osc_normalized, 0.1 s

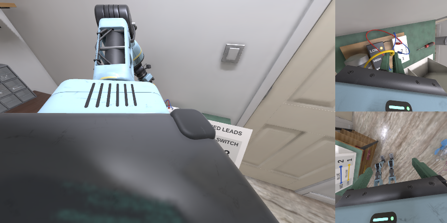R 390 -186 361, 0 0 -100, 0 -100 0, 110. L 210 755 200, 50 -12 -86, 40 -84 35, 10. Base. Head 72 42. Camera 87 80 609, 23 71 -67, 95 -31 0

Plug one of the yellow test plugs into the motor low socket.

[0.000, 0.000, 0.000, 0.000, 0.000, 0.000, -1.00, 0.006, -0.003, -0.071, 0.068, -0.035, -0.149, 1.00, 0.000, 0.000, 0.000, 0.000, 0.000]
